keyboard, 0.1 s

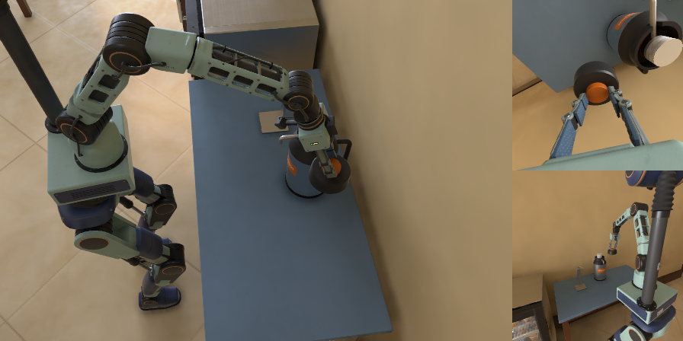R 196 973 651, 37 93 -3, 7 0 100, 48. Camera 1334, 0 84 54, 100 0 0

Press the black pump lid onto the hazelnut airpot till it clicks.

> a3 r14 w19 q1 x9
